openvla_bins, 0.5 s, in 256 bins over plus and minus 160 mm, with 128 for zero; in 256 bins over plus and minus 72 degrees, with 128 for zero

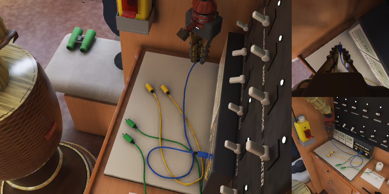R 171 -128 936, 10 51 85, 70 57 -42, 14. Camera 1648, 0 -59 -80

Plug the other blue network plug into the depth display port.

130 130 132 128 170 182 0
